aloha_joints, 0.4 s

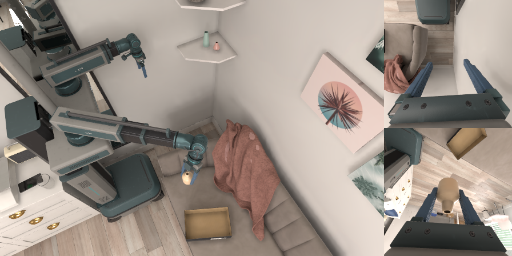R joints 39 79 110 -20 -101 118, 425 -572 1229, -36 -14 -92, 36 -93 0, 52. L joints 5 2 22 0 -90 0, 474 209 1210, 0 0 -100, -9 100 0, 80. Torso joints 959. Camera 312 -957 2352, 19 48 -86, 90 -44 -4
[0.092, 0.002, 0.022, 0.000, -1.570, 0.000, 1.00, 0.675, 0.079, 0.110, -0.350, -1.767, 2.059, 0.64, 0.959]

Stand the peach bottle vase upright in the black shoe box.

[0.092, 0.002, 0.022, -0.001, -1.569, 0.001, 1.00, 0.841, 0.104, 0.134, -0.301, -1.809, 2.231, 0.58, 0.959]
